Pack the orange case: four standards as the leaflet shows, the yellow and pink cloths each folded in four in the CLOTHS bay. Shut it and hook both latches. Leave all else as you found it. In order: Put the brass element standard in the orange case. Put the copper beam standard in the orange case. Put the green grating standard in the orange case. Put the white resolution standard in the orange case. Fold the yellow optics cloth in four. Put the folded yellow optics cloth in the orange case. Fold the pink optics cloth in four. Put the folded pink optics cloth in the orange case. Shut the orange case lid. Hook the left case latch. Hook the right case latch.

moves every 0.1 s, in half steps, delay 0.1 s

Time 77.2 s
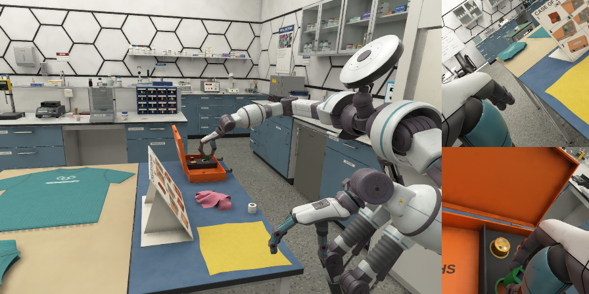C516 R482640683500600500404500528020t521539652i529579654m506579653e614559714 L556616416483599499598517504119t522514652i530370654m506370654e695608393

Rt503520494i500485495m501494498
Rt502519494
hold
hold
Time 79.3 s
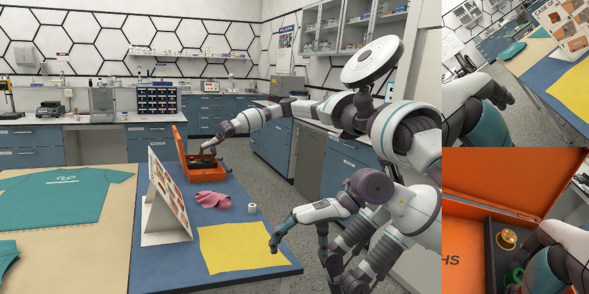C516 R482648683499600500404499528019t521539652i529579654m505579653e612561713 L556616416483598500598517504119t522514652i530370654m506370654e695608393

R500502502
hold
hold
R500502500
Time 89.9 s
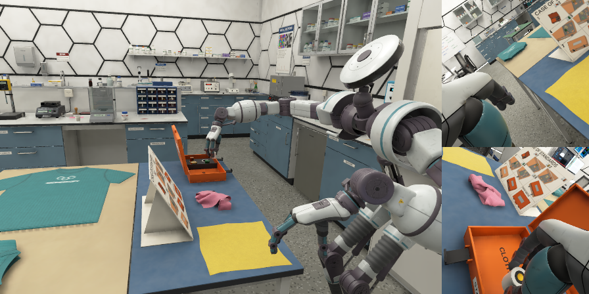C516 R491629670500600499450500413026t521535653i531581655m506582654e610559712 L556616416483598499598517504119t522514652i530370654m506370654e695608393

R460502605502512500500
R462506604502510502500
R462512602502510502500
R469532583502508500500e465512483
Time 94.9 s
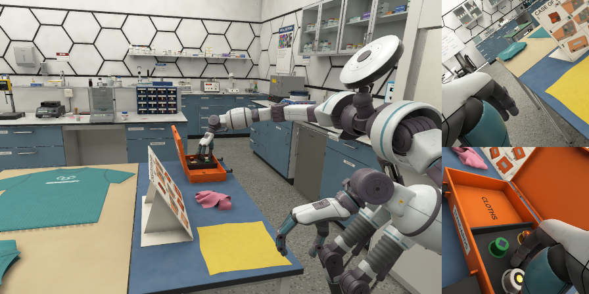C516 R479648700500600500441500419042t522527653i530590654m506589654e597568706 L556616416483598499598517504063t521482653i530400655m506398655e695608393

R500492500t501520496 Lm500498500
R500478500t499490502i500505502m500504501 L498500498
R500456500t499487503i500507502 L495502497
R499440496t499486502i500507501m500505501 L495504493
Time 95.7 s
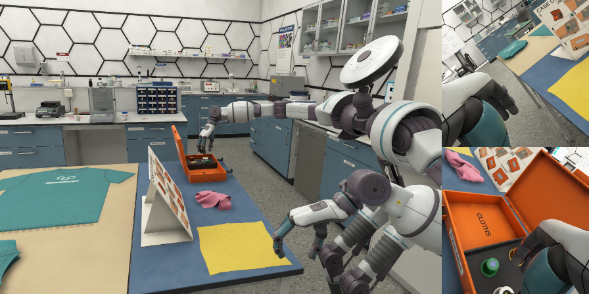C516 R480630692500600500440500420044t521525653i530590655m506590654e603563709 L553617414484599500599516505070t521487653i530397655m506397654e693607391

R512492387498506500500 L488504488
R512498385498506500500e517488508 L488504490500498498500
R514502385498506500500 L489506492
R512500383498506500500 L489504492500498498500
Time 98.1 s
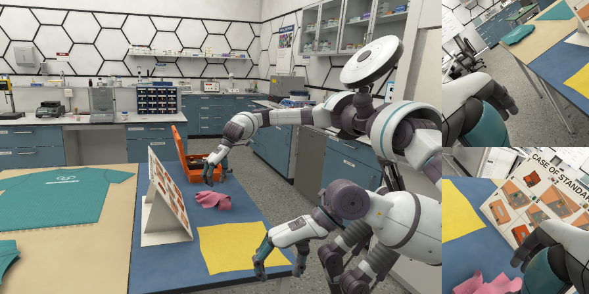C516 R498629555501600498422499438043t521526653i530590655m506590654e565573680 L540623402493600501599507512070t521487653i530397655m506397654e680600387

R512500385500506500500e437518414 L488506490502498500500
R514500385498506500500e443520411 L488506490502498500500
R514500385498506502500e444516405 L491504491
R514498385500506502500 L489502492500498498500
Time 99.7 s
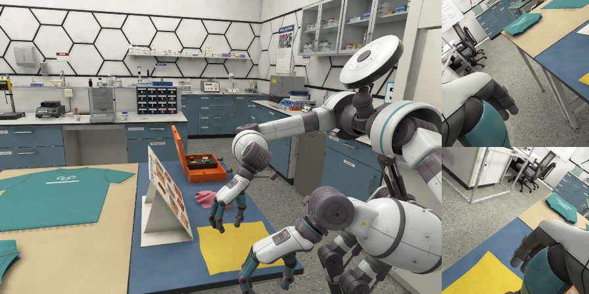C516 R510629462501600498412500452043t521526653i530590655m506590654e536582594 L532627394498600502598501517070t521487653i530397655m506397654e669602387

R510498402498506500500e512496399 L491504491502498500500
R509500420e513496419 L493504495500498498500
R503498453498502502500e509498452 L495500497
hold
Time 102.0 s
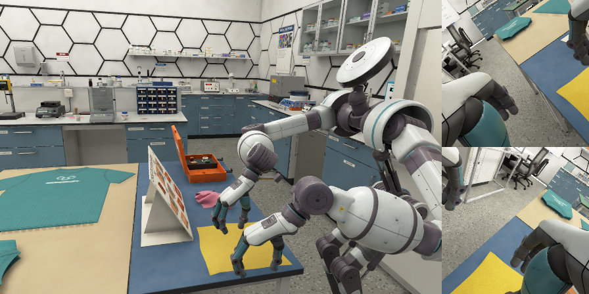C516 R513629465500600497409499458043t521526653i530590655m506590654e543581592 L528628415499600503599500516070t521487653i530397655m506397654e664603405

B486462491
B486463491
B487464491
B488467492
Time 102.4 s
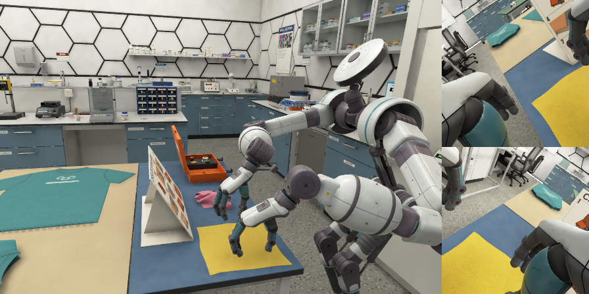C516 R514628486500600497408499460043t521526653i530590655m506590654e547581612 L528628435499600502599500513070t521487653i530397655m506397654e663603421

B489471493
B491476494
B493480495
B495486497
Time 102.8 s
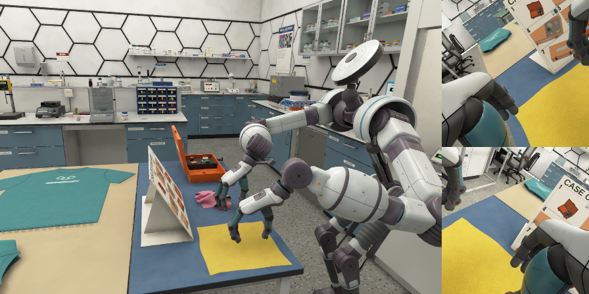C516 R514628502500600497407499462043t521526653i530590655m506590654e551581627 L528628451499600502599500511070t521487653i530397655m506397654e663603435

B497492498
hold
hold
hold
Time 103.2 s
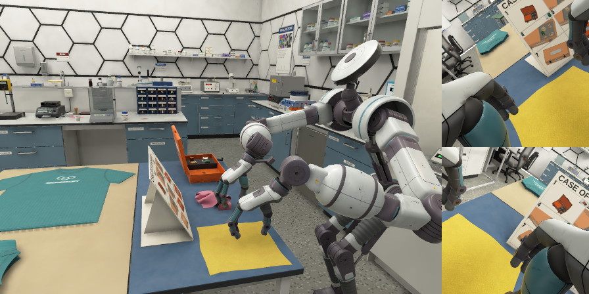C516 R515628506500600497407499463043t521526653i530590655m506590654e552581633 L527628454499600502599500511070t521487653i530397655m506397654e663603439

hold
hold
R501498510t500499500i500501500m500501500 L499498510
R502498514500502500500t500495500i500505500m500505500 L498500514500502500500
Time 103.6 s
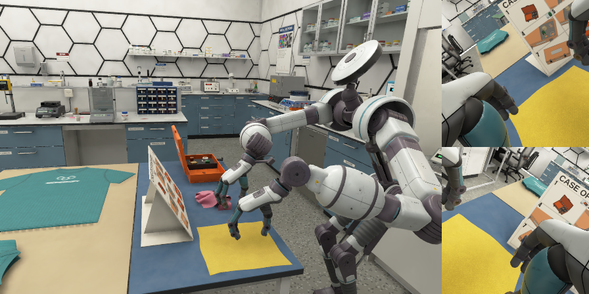C516 R515628506500600497407499463043t521526653i530590655m506590654e552581633 L527628454499600502599500511070t521487653i530397655m506397654e663603439

R502498512t500492500i500508500m500508500 L498500512
Rt500489500i500510500m500510500
Rt500491500i500509500m500509500
Rt500494500
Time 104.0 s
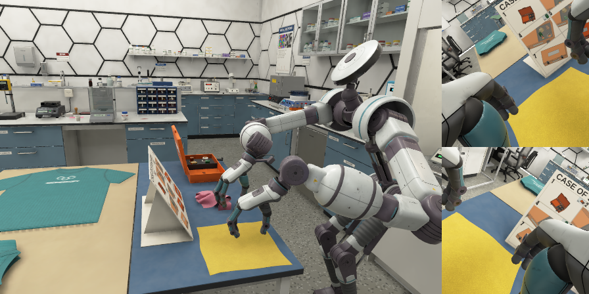C516 R515628507500600497407499463062t521517653i530599655m506600654e552581634 L527628456499600502600500510070t521487653i530397655m506397654e662604439

hold
L500500500
Lt500501500i500499500
Lt500507501i501492501m500496501
Lt500516501i502485501m501487501
Lt500521499i503478499m502479500
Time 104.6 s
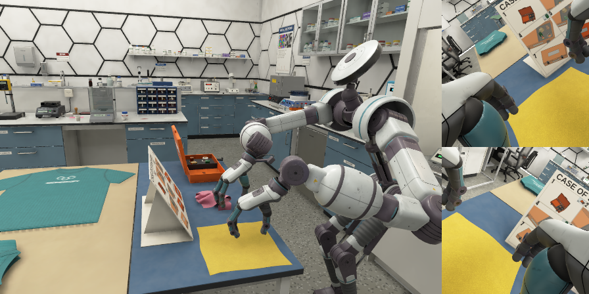C516 R515628507500600497407499463070t521513653i530603655m505603654e552581634 L527628456499600502600500510074t521489654i530394655m506396655e662604439

Lt500519498i503486499m503479499
Li502490498m502486499
hold
hold
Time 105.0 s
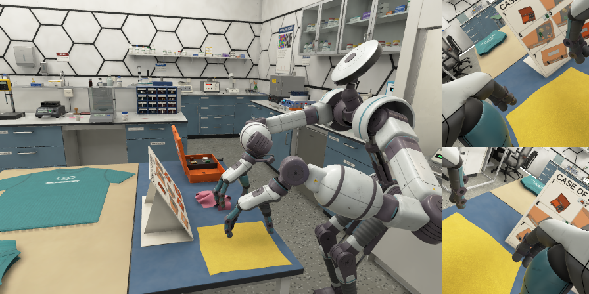C516 R515628507500600497407499463070t521513653i530603655m505603654e552581634 L527628456499600502600500510119t521512652i533372654m509372655e662604439

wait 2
Rt500498500i500503500
Rt500491501i501511501m501506501
Rt500482500i502518501m502516501
Rt501479499i503517500m503522500
Rt500483498i503514498m503520499
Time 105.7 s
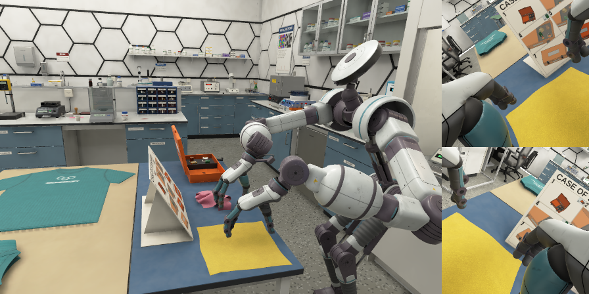C516 R515628507500600497407499463089t521504654i531615656m506611655e552581634 L527628456499600502600500510119t521514652i533372654m509370655e662604439

Ri502508498
hold
Rm500501500
hold
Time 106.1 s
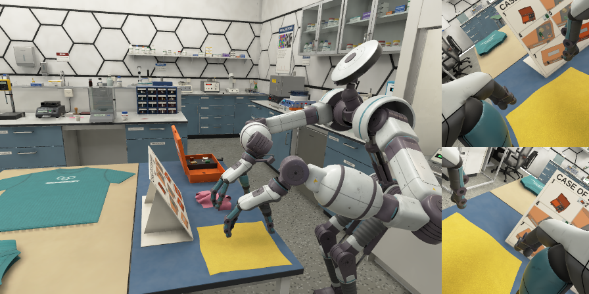C516 R515628507500600497407499463119t521487652i534629654m509630654e552581634 L527628456499600502600500510119t521514652i533372654m509370655e662604439

R500502500t500505501i500499500m500498500 L500502500t500494502i500501501m500501500
R500512500t500509501i500495501m500495500 L500512500t500490502i500505501m500505500
R502524498502504500500t500511501i500492501m500492500 L498524500t500488501i500508500m500508500
R502532498t500510500i500491500m500490500 L496532501t500489500i500509500m500510500
R501532496500504500500t500510500i500490500m500489500 L496534501t500491500i500510500m500510500
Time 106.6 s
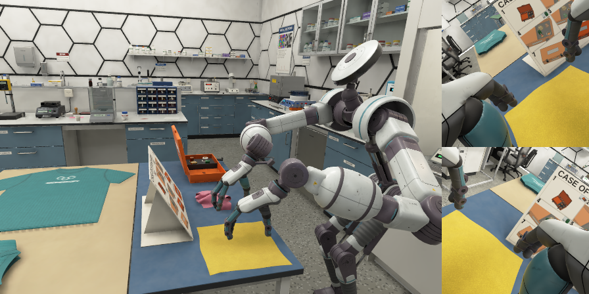C516 R515632507500600498406500465102t521499653i534620655m509622654e552583633 L527632456499600503600500510101t521500654i533381655m509378655e662605440

R502534498500504500500t500510500i500490500m500489500 L498534500498500500500t500491500i500510500m500511500
R502534498500504500500i500490500m500489500e505512493 L498532502t500490500i500511500m500511500
R502532498500504502500t500507500i500490500m500489500e503510493 L498532502t500497500i500509500m500511500
R502530498500504502500i500496500m500495500e503512495 L498532500t500498500i500503500m500505500
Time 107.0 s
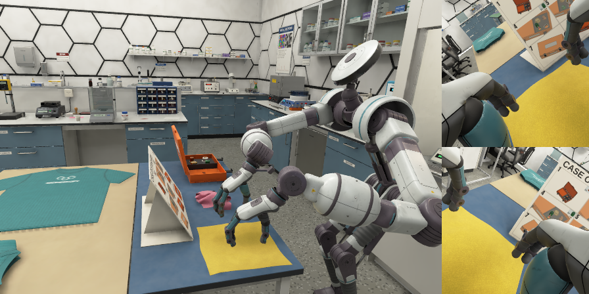C516 R515639506500600498405499468078t521509653i534607655m509608654e553586632 L526638456499600502600500510077t521490654i533394655m509392655e663608441

R504534497t500504500i500496500m500496500e505516495 L498534500t500498500i500503500m500505500
R500532498500502500500t500506500i500497500m500497500 L498532498
R500532500t500499500i500500499m500499500 L500532500t500498500
R502534500t500502500i500499500m500498500 L500534502t500495500i500503500m500503500
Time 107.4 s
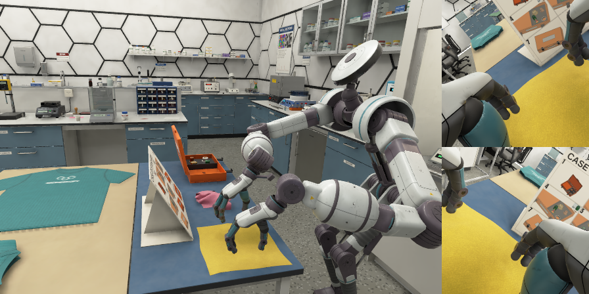C516 R516645506500600498405499469069t521514653i534604655m509604654e554589631 L526645456500600502600500510072t521489654i533396655m509396655e664610442

R500530500t500498500m500499500 L500532500t500501500i501500500m501500500
R500528500m500499500 L500532500t500500499i500501500m500501500
R500520500t500499500m500501500 L500520500t500501500i500499500m500499500
L500508500
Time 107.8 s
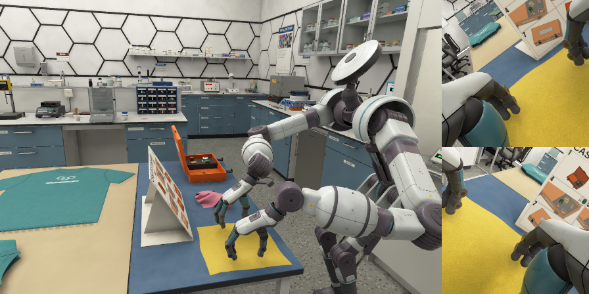C516 R516651506500600498405499469070t521513653i534603655m509603654e555592631 L526651456499600502600500510070t521488653i534398655m509397655e665612444

R500500500
hold
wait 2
R500504500502502500500 L500504500
R500512500506502501500 L500512500
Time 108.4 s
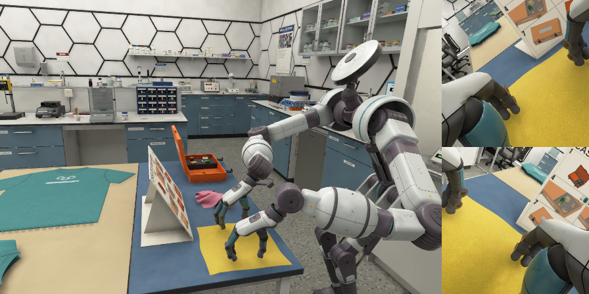C516 R516651506500600498405499469070t521513653i534603655m509604654e556593631 L526651456499600502600500510070t521488654i533397655m509397655e665613444

R502516498508500503500 L500516500
R500514498 L500514500
R498508500 L500510500
R498508502 L500508502
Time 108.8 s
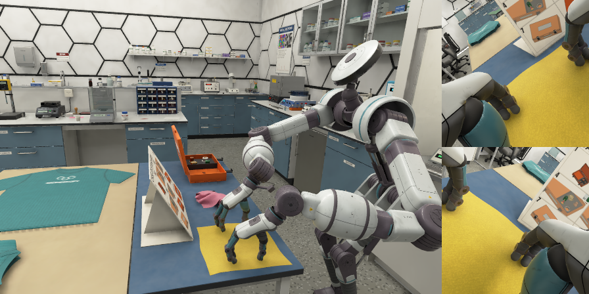C516 R516654506499600502405499469070t521513653i534603655m509604654e556593629 L526654456499600502600501510070t521488654i533397655m509397655e665614444

R500508500
hold
R500508498500500500500
L498508500
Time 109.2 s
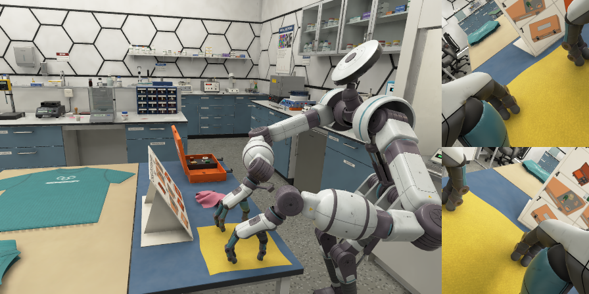C516 R516654506499600502405500470070t521513653i533603655m509604654e556594628 L526654456500600501600500510070t521487653i533397655m509397655e665614444

R500508500500500500500
Lt501500500
Lt502500499
hold
L500508500
R500506500t499499500 Lm500499500
R500502500 L500506500
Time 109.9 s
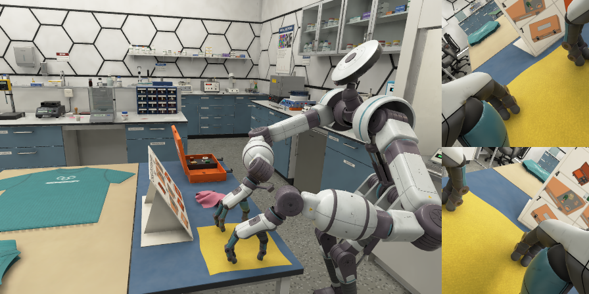C516 R516654506499600502405500470070t522513653i533603655m509604654e556594628 L526654456499600501600501509070t521488652i533397655m509397654e665614444

L500504500t501499501
hold
hold
R498502498t500503500i500497500m500497500 L498504500t500496500i500503499m500503500
R496502499t500505500i500495500m500495500 L496504499t500495500i500505500m500505500
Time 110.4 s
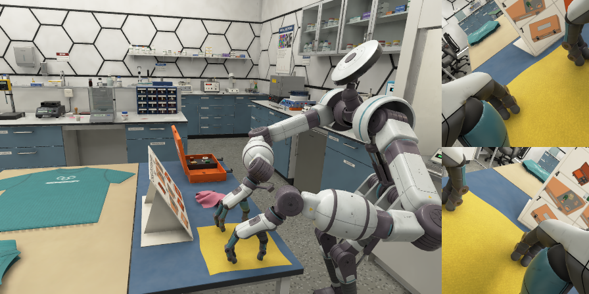C516 R516654506499600502405500470070t521513653i534603655m509604654e556594628 L526654456500600502600500510070t522487653i533397655m509397654e665614444

R493502497m500495500 L492504499i500505500
R493504497t500505500i500495500m500495500 L492504499t500495500i500505500m500505500
R493504497t500504500i500495500m500495500 L492504499t500495500i500505500m500505500
R493504497t500504500i500495500m500495500 L492504499i500505500m500505500
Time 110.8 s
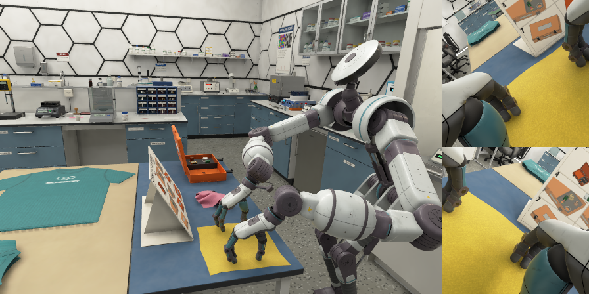C516 R515654506499600502405500470061t521516653i533598655m509597654e556593628 L525654456500600502600500510061t522485653i533404655m509403654e663614445

R492504497t500504500i500495500m500495500 L492506499t500495500i500505500m500505500
R492504497t500505500i500495500m500495500 L492506499i500505500m500505500
R492504499i500495500m500495500 L492504499t500494500i500505500m500505500
R494504499t500505500i500494500m500495500 L492504499i500505500m500505500
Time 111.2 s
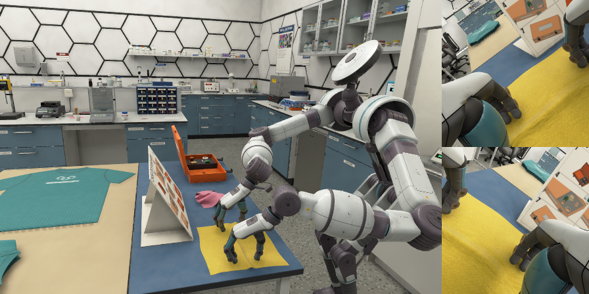C516 R513654505499600502405500470052t521519653i533593655m509591654e557593627 L524654456500600502600500510055t521484653i533410655m509408654e662615445

R494504499t500505500i500494500m500495500 L492504499t500494500i500505500m500505500
R493504497t500505500i500494500m500495500 L492504497t500493500i500505500m500505500
R492506497t500506500i500493500m500495500 L492504497i500505500m500505500
R492506497t500506500i500493500m500495500 L492504499t500493500i500505500m500505500
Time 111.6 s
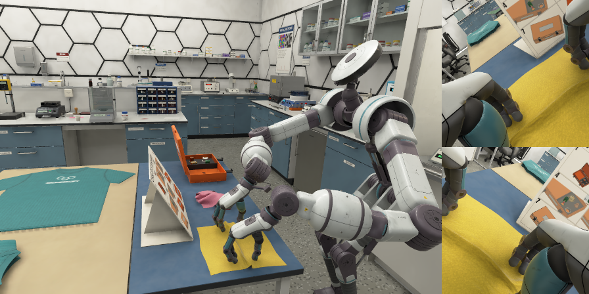C516 R512654505499600502405500470042t521523654i533588655m509584654e557593627 L522654456500600502600500510045t521481654i533417655m509415654e661615446

R492504499t500506500i500493500m500495500 L492504499t500492499i500505500m500505500
R494504499t500506499i500492499m500495500 L492504499t500492499i500505500m500505500
R494506499t500506500i500492499m500495500 L492504497t500492500i500505500m500505500
R494506499t500506500i500492499m500495500 L492504499t500493500i500505500m500505500
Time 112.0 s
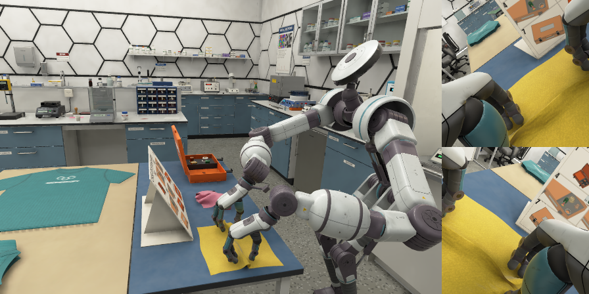C516 R511654505499600502405500470031t521529653i534582655m509579654e557593626 L521654456500600502600500510035t521476653i533422655m509420654e660615446

R496504499t500505500i500498500m500495500 L492504499t500493500i500505500m500505500
R494504499t500507500m500495500 L492504499t500492500i500505500m500505500
R490504497t500508500m500495500 L490504499t500492500i500505500m500505500
R490506497t500508500m500495500 L490504499t500491499i500506500m500505500
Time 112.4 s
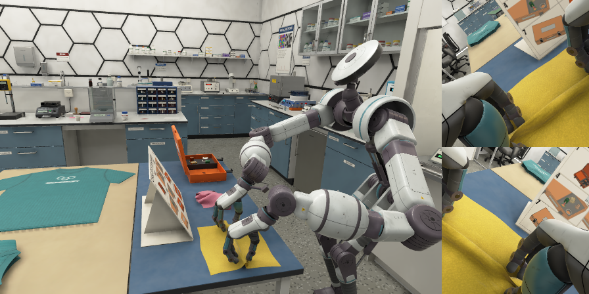C516 R510654504499600502405500470021t521533654i534577655m509573655e557593626 L520654456500600502600500510024t521472654i533428655m509426655e658616446

R490506497t500509499m500495500 L490506499t500490499i500506500m500505500
R492506499t501510499m500495500 L492504497t501491499i500506500m500505500
R490504499t501510499m500495500 L492504497t501492500i500506500m500505500
R490504497t501509499m500495500 L492504499t500493500i500505499m500505500
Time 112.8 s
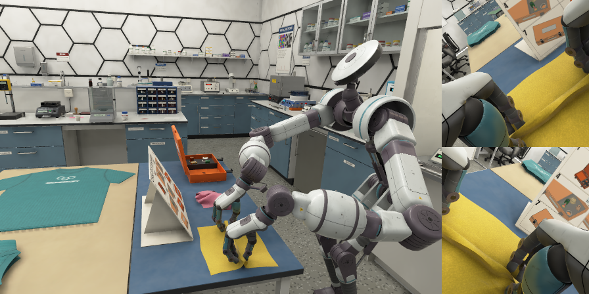C516 R509654504500600502405500470013t521539654i534578655m509566655e557593625 L519654456500600502600500510010t521464654i534435655m509433655e657616447

Rt500508499m500496499 L492506499t500497500m500505500
Rt500507499 Lt501491498i499504499m500503499
Rt500507500m500498500 L498504498t502483495i498505498m499505497
Rt500507499 Lt502477493i498507497m499507496
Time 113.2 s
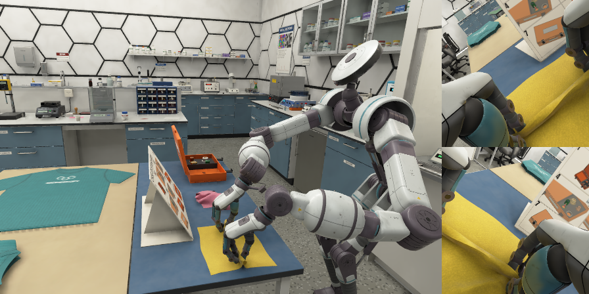C516 R508654504499600502405500470004t521546654i534578655m509563655e557593624 L518654456500600502600500510000t521459654i533441654m509439654e656616447

Rt500509499 Li498507497
Rt501509498i500497499m499496498
Rt501515495i499494498m499493496
Rt502522492i499491497m499489494
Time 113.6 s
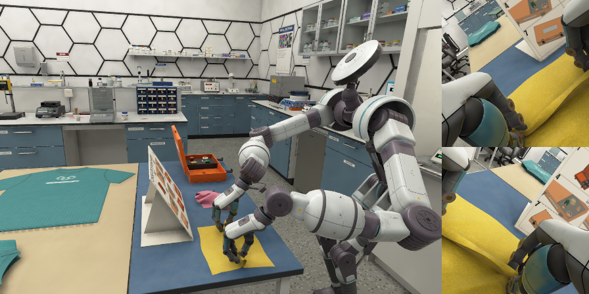C516 R508653504499600502405500470003t521547655i534577655m509564656e557593624 L517654456499600502600500510000t522455653i534440654m508440653e656616447

R498502500t502523492i499492498m499488494 L498498500
R498490498498498498500t502523492 L500488502
R504474499495496497500 L503472506502504500500
R512452502493492495500e485472524 L512452512502506498500
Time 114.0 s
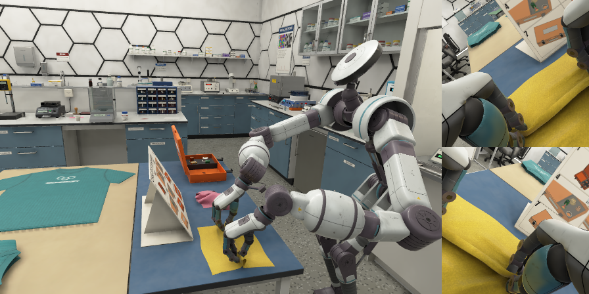C516 R508653503500600502405500469000t522548654i533569653m511565656e557592625 L517653456499600502600500510000t522455653i534440654m508440653e656616447

R527436508495490495500e480460531 L525434519503506493500
R541420516499490490500e477444536 L542418526503508490500
R554414523502490486500e479442535 L557412530502508486500
R561410530504488485500e481444535 L566410535500508484500
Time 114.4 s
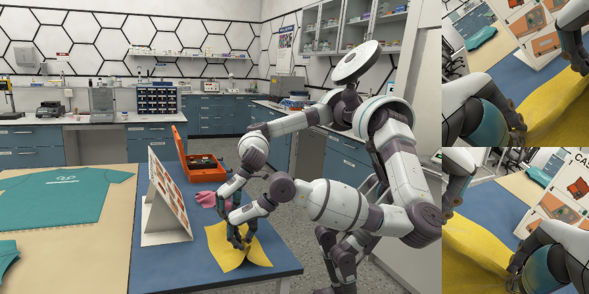C516 R514639505505600499407504463000t523549654i533568653m511565656e552582632 L524638460504600503600496504000t522455653i534440654m508440653e658608442

R569420533506488485500e486460532 L572420538501508482500
R580438539508490483500e490474532 L581438543501508482500
R591458544508492483500e493486533 L592462548501506482500
R600482548508494483500e497500533 L598484553499504482500
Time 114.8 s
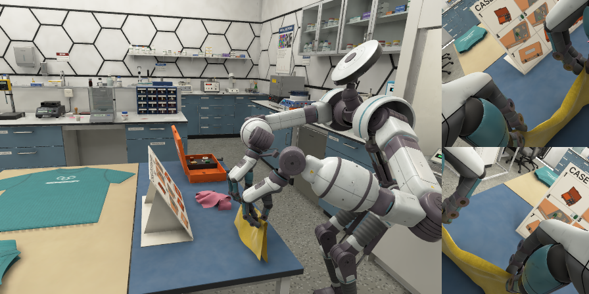C516 R529624513515599503411515456000t523549654i533569653m511565656e550576639 L539624469515599503599485499000t522455653i534440654m508440653e663598437

R602494550508496485500e499506533 L602494552501502482500
R602498550510496484500e500508530 L602498552501502482500
R600500548510496484500e502510526 L600502550501502482500
R591502544508496485500e501510524 L590502548500502484500
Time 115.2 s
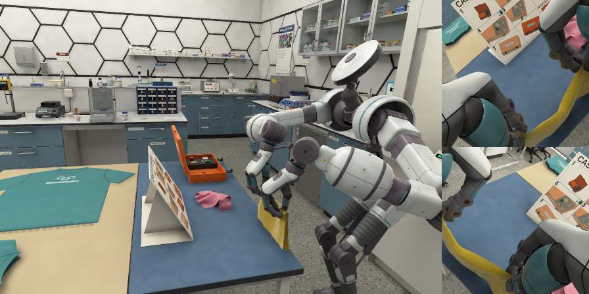C516 R547622522523597508414524455000t523549654i533569653m511565657e549577645 L557622478524597502597476498000t522455653i534440654m508440653e671592434

R576502538506496487500 L576502540500500486500
R559502528507496489500 L559502530501500490500
R539500519 L539502519501500492500
R520502509503500495500 L520502509
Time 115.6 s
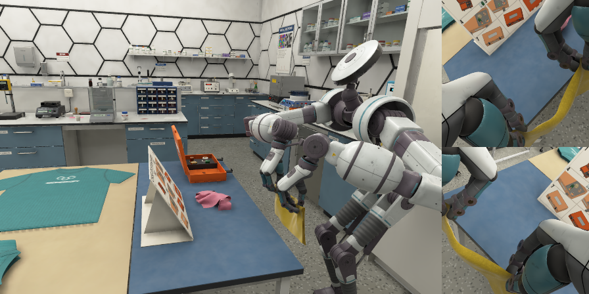C516 R563622531530595512417532454000t523549654i533569653m511565657e550579649 L573622487532595502595468497000t522455653i534440654m508440653e679586432

hold
hold
hold
hold
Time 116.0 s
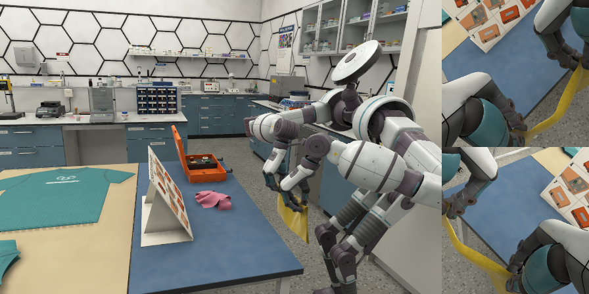C516 R565622532531594514418534454000t523549654i533569653m511565657e550580649 L575622488534594502594466497000t522455653i534440654m508440653e679586431

hold
R502498498
hold
hold
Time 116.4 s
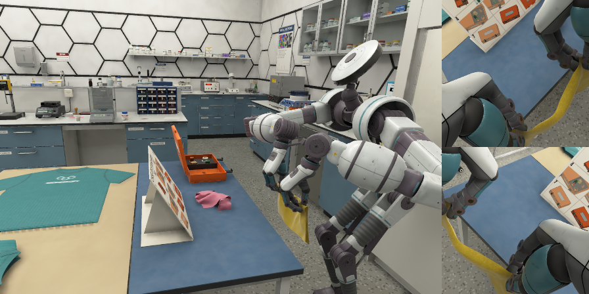C516 R566622532532594514418534454000t523549654i533569653m511565657e550580649 L576622488534594502594466497000t522455653i534440654m508440653e679586431

hold
hold
hold
R500518500 L500518500
